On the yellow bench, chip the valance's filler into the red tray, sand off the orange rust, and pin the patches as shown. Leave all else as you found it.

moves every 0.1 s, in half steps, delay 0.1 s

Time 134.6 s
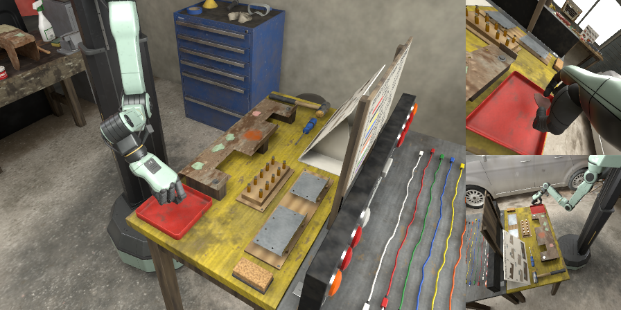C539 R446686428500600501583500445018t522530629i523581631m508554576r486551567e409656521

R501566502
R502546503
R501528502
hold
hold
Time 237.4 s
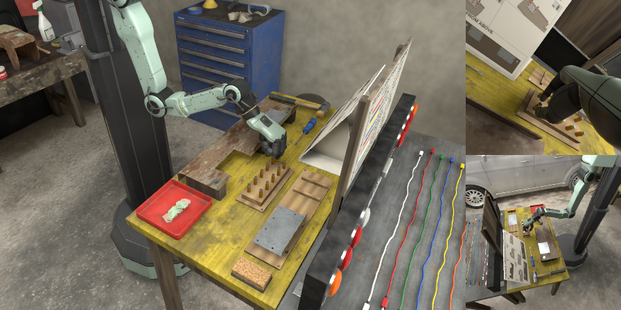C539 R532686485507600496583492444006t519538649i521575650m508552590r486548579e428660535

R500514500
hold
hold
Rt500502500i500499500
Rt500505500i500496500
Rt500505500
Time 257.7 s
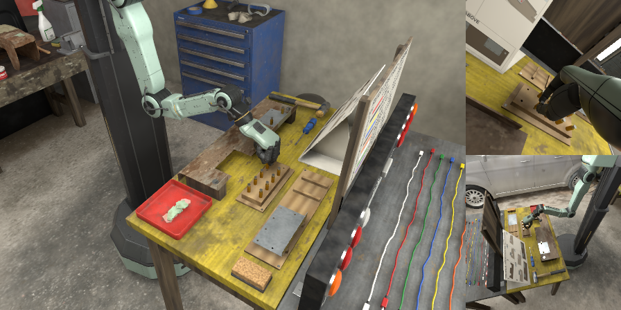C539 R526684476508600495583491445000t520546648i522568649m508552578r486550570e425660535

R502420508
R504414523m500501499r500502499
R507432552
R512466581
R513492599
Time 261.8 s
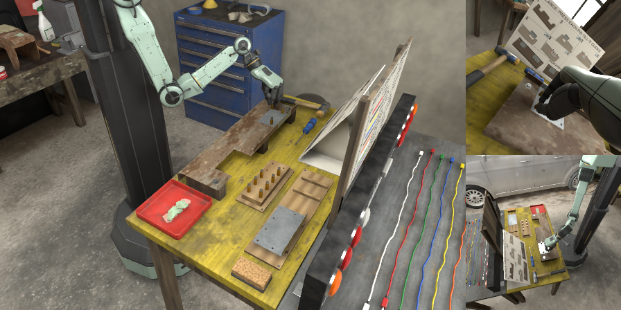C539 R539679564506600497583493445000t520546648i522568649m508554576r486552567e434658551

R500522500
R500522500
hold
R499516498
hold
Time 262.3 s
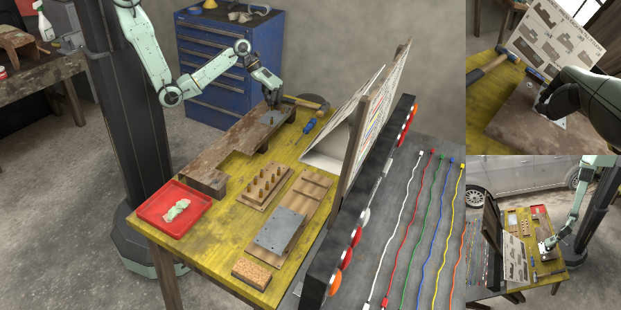C539 R539680564507600497583493445000t519546648i522568649m508554576r486552567e433658551

hold
R500512500t502509497i501491497
R500508500t500501500i500499500
R500504500t500499500i500501500
R499502498
R499500498t500499500i500501500
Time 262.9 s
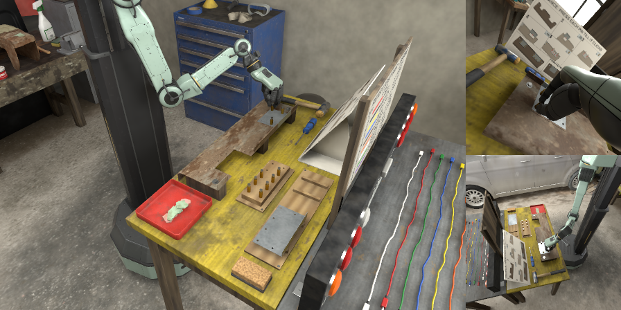C539 R539680564506600497583493445000t519545648i521570650m508554576r486552567e433659551

R500496500t500499500
R500482500t500496500i499504500
R500466496t500495499i499504499
R499460470t500497500m500500501r500500501
R498464441t501497500i500501500m500501504r500498505
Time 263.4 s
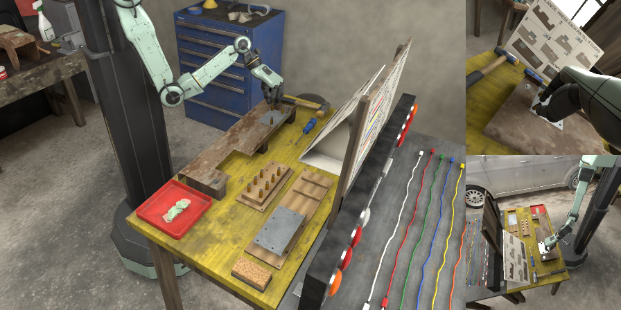C539 R539676564506600497583493445003t519541648i521573650m508554576r486552567e435658551

R496480417i500501501m500499508r500499506
R496494401t500498501m500496507r500499506
R497500395497500499500m500499507r500499506
R497500395m499500507r500498507
R496500396m500500503r500498505
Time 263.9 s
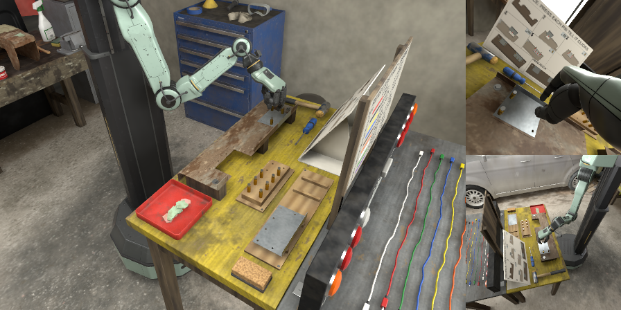C539 R538671540506600497583493445007t519537649i521575650m508551585r487550575e433659546

R497500398m500500503
R498500395
R498500395
R496500396
R496500396496500498500
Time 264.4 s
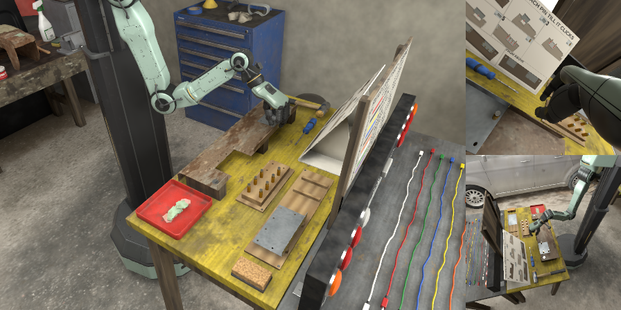C539 R537671511506600497583493445007t519537649i521575650m508552590r487548580e432659539

R498500397
R498500395
R496500396
R496506401
R498532425
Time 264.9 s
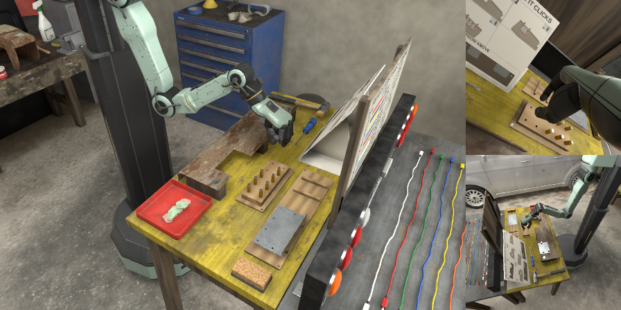C539 R536671482507600496583492445007t519537649i521575650m508552590r487548580e437657531

R498558453
R500562479
R500554496
R499542503
R499532503
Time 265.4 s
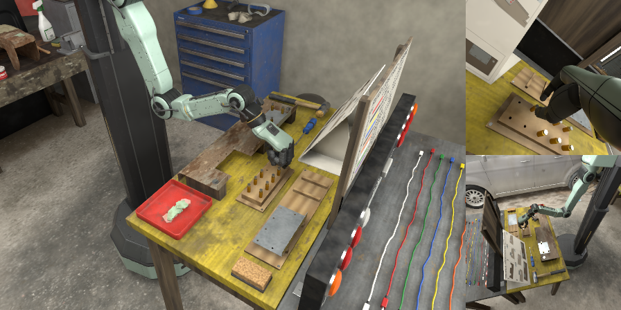C539 R536684469507600496583492445007t519537649i521575650m508552590r487548580e435657528

R501516502
hold
hold
Rt500503500i500499500
Rt500506500i500495500
Rt500506500
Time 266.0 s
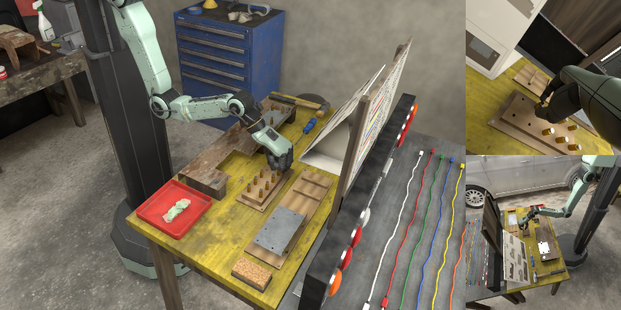C539 R536688469507600495583491445007t519538649i521575650m508552590r487548580e434658529

Rt500506500i500495500
Rt500506499i501495500
Rt500501499i500499500
Rt501508497i501492497m500500498r500500499
Rt502515495i503485494m500499496r500500496
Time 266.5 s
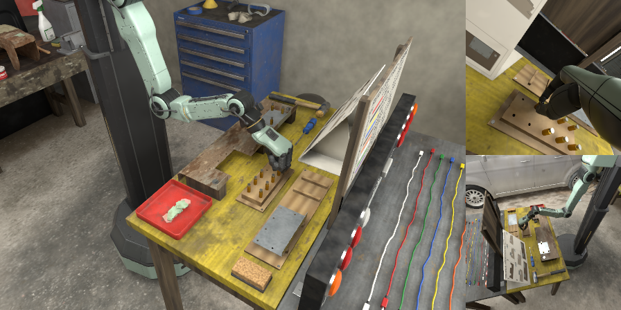C539 R536688470507600495583491445000t519544649i521570651m508552590r487548580e434658529

Rt502521492i503481492
Rt502520493i503482493m500500496r500500496
Rm500500496r500500497
Rm500500496r500500497
Rm500500496r500501497
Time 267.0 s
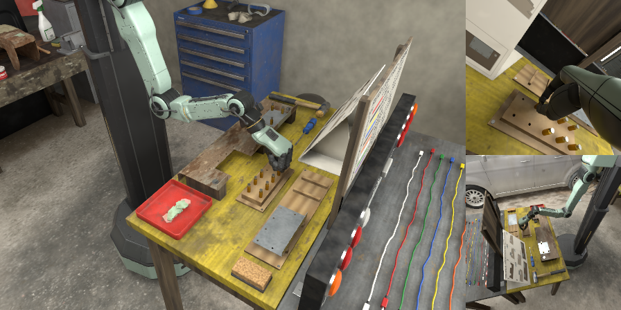C539 R536688470507600495583491445000t519546648i522568650m508552584r487548575e434658529

R500498500t503519493m500500496r500501497
R500484500
R500464500m500500497r500501497
R500444500
R499428503m500501498r500501497
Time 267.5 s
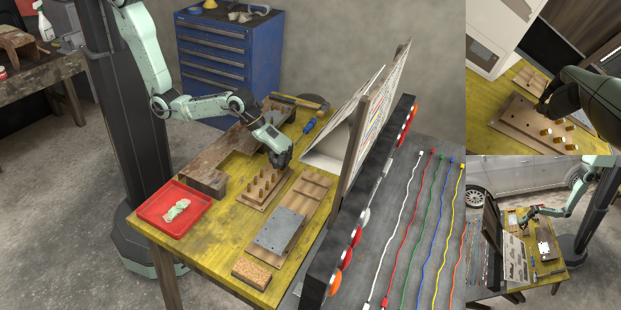C539 R536685470507600495583491445000t519546648i522568650m508552579r487550570e435657529

R498416513500500500500
R496418530
R491446561m500501499r500501499
R486478589
R484496601
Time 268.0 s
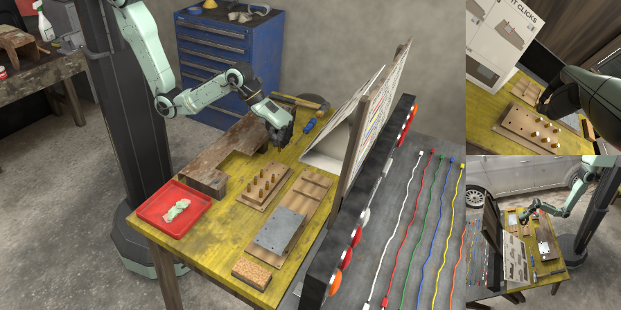C539 R535665477508600495583490445000t519546648i522568650m508553577r486551567e439656528

R484500601
R486502600
R486502600
R485502603
R485502603
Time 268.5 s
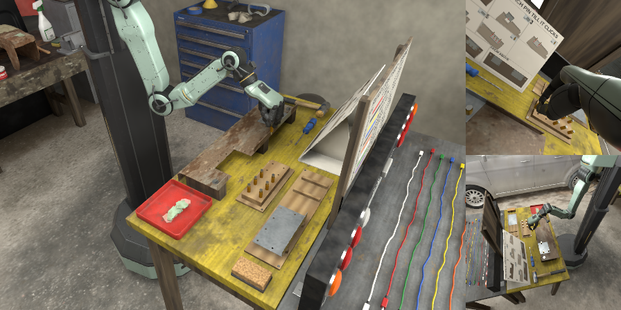C539 R531664505508600494583490445000t519546648i522568650m508554576r486552567e430659538

R484502601
R484502601
R486502600
R488506595
R491528568
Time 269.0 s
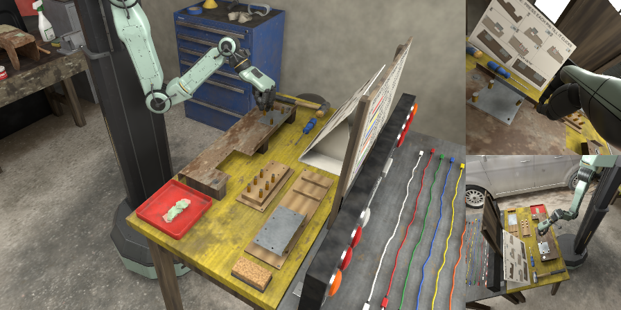C539 R527665533508600494583490445000t519546648i522568650m508554576r486552567e425660544

R493548541
R497546515
R499536503
R500518500
hold
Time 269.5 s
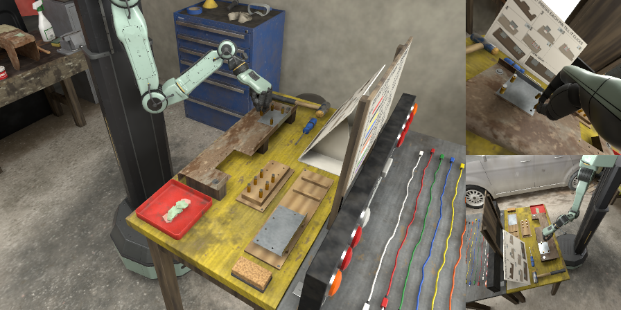C539 R525674543507600495583491445000t519546648i522568650m508554576r486552567e419661544

R500500500
hold
hold
hold
R500500500503500501500
R500502500504500502500
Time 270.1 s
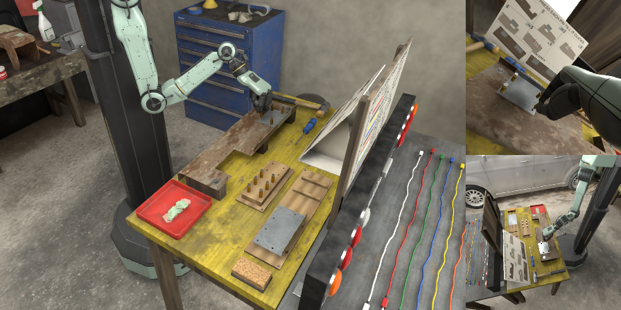C539 R525675544507600495583491445000t519546648i522568650m508554576r486552567e419661544

R499504498
R500506500
R500508500
R500512500t504519493
hold
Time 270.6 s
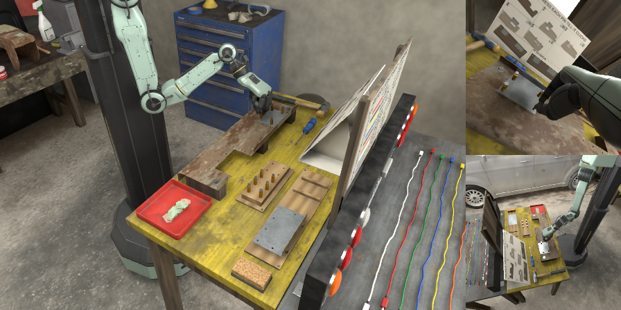C539 R525677543506600497583493445000t519546648i522568650m508554576r486552567e419661544

R498504501
hold
R500502500
hold
R500510500
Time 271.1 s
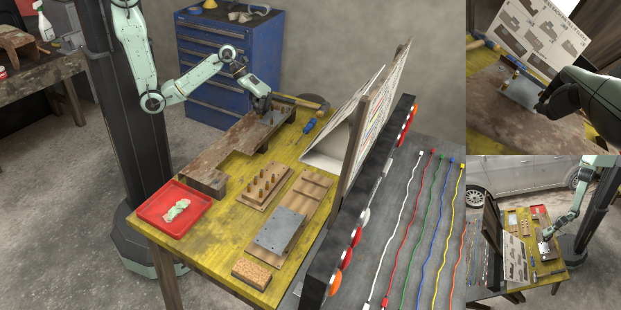C539 R525677543506600497583493445000t520546648i522568650m508554576r486552567e418661544

R500516500
R500520500
R500518500
R500520500
R500522500
